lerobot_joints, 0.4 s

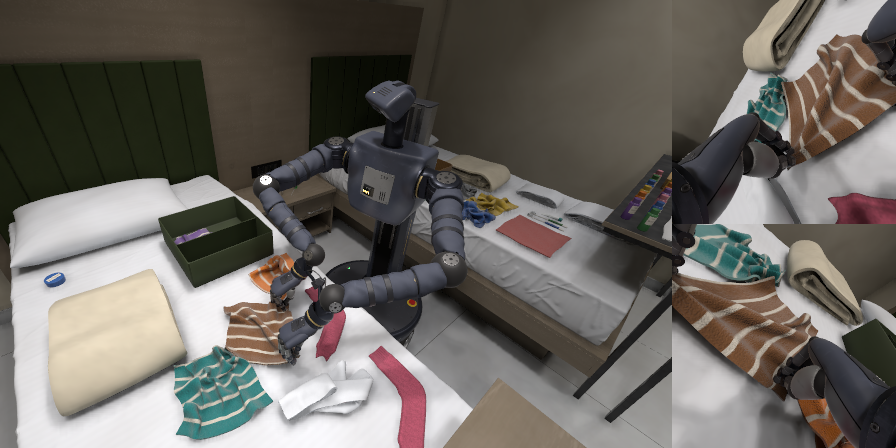R joints 79 16 -108 92 44 -87 120, 548 -56 592, 0 0 -100, 84 -54 0, 0, tips 12 50 122, 21 46 124, 2 47 123, -13 47 122, -28 49 109. L joints 76 29 -91 73 72 -43 4, 671 107 637, 7 8 -99, -74 67 1, 0, tips 17 -39 125, 22 -53 126, 5 -49 126, -13 -47 122, -28 -49 110. Torso joints 465. Base. Camera 1055 478 1437, -68 -47 -56, -60 79 7
{"right_j1.pos": 78.9, "right_j2.pos": 15.6, "right_j3.pos": -107.8, "right_j4.pos": 92.4, "right_j5.pos": 44.2, "right_j6.pos": -87.1, "right_j7.pos": 120.1, "right_grip.pos": 0, "right_thumb_x.pos": 12.4, "right_thumb_y.pos": 50.0, "right_thumb_z.pos": 121.6, "right_index_x.pos": 21.2, "right_index_y.pos": 45.9, "right_index_z.pos": 124.1, "right_middle_x.pos": 2.4, "right_middle_y.pos": 47.3, "right_middle_z.pos": 123.4, "right_ring_x.pos": -12.7, "right_ring_y.pos": 47.0, "right_ring_z.pos": 121.8, "right_little_x.pos": -28.1, "right_little_y.pos": 48.9, "right_little_z.pos": 109.4, "left_j1.pos": 76.3, "left_j2.pos": 29.4, "left_j3.pos": -91.0, "left_j4.pos": 72.6, "left_j5.pos": 71.9, "left_j6.pos": -43.0, "left_j7.pos": 4.4, "left_grip.pos": 0, "left_thumb_x.pos": 17.2, "left_thumb_y.pos": -38.9, "left_thumb_z.pos": 125.2, "left_index_x.pos": 22.3, "left_index_y.pos": -52.8, "left_index_z.pos": 126.4, "left_middle_x.pos": 5.0, "left_middle_y.pos": -49.2, "left_middle_z.pos": 125.7, "left_ring_x.pos": -12.9, "left_ring_y.pos": -46.8, "left_ring_z.pos": 121.9, "left_little_x.pos": -27.9, "left_little_y.pos": -48.6, "left_little_z.pos": 109.5, "t1.pos": 464.7, "forward.pos": 0.0, "left.pos": 0.0, "turn_left.pos": 0.0}

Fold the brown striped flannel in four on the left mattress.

{"right_j1.pos": 79.8, "right_j2.pos": 16.2, "right_j3.pos": -107.0, "right_j4.pos": 93.6, "right_j5.pos": 44.9, "right_j6.pos": -88.0, "right_j7.pos": 119.6, "right_grip.pos": 15, "right_thumb_x.pos": 15.6, "right_thumb_y.pos": 28.2, "right_thumb_z.pos": 123.9, "right_index_x.pos": 21.4, "right_index_y.pos": 66.5, "right_index_z.pos": 125.4, "right_middle_x.pos": 3.0, "right_middle_y.pos": 65.0, "right_middle_z.pos": 125.6, "right_ring_x.pos": -13.8, "right_ring_y.pos": 69.6, "right_ring_z.pos": 121.8, "right_little_x.pos": -28.7, "right_little_y.pos": 71.4, "right_little_z.pos": 110.0, "left_j1.pos": 76.3, "left_j2.pos": 29.4, "left_j3.pos": -91.0, "left_j4.pos": 72.6, "left_j5.pos": 72.0, "left_j6.pos": -43.0, "left_j7.pos": 4.4, "left_grip.pos": 0, "left_thumb_x.pos": 21.4, "left_thumb_y.pos": -82.4, "left_thumb_z.pos": 100.3, "left_index_x.pos": 17.7, "left_index_y.pos": -24.7, "left_index_z.pos": 112.0, "left_middle_x.pos": 5.4, "left_middle_y.pos": -37.1, "left_middle_z.pos": 118.5, "left_ring_x.pos": -12.9, "left_ring_y.pos": -46.7, "left_ring_z.pos": 121.9, "left_little_x.pos": -27.9, "left_little_y.pos": -48.5, "left_little_z.pos": 109.5, "t1.pos": 464.7, "forward.pos": 0.1, "left.pos": 0.0, "turn_left.pos": 0.0}
